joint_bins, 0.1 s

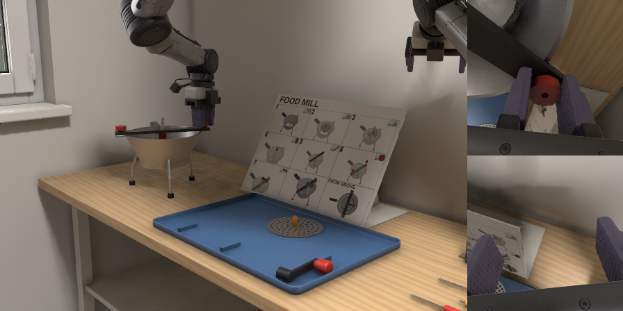R joints -2 16 -34 138 -15 -90 34, 385 -132 377, 72 -1 -70, -1 -100 0, 94. L joints 33 46 -44 61 59 -73 73, 517 493 188, 0 0 -100, 93 -36 0, 28. Torso joints 774. Base. Camera -881 -168 447, 90 37 -23, 37 -93 0

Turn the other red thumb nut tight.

128 128 128 128 128 128 128 255 130 129 124 128 130 129 87 44 128 128 128 128
